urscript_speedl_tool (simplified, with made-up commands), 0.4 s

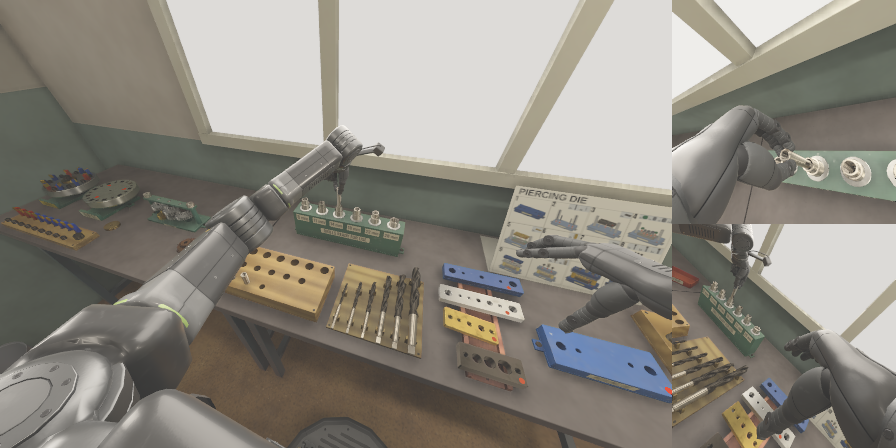R 337 312 206, -18 93 33, -13 -36 92, 96, tips 15 -12 123, 21 106 124, 4 106 125, -13 107 122, -28 104 102. L 10 406 648, -1 100 2, 21 2 -98, 8, tips 15 -35 124, 24 -58 125, 6 -58 125, -10 -43 56, -22 -42 51. Base. Head 21 41. Camera 626, 0 66 76, 100 0 0

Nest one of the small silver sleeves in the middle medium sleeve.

right: speedl(in_tool([0.000, 0.000, 0.000, 0.00, 0.00, 0.00]), a=5)
right: rq_move(0)
right: set_thumb([0.000, 0.000, 0.000])
right: set_index([0.000, 0.000, 0.000])
right: set_middle([0.000, 0.000, 0.000])
right: set_ring([0.000, 0.000, 0.000])
right: set_little([0.000, 0.000, 0.000])
left: speedl(in_tool([0.000, -0.001, 0.021, 0.00, 0.00, 0.00]), a=5)
left: rq_move(255)
left: set_thumb([0.000, 0.000, 0.000])
left: set_index([0.000, 0.000, 0.000])
left: set_middle([0.000, 0.000, 0.000])
left: set_ring([0.000, 0.000, 0.000])
left: set_little([0.000, 0.000, 0.000])
set_base([0.000, 0.000, 0.000])
set_head([0.00, 0.00])
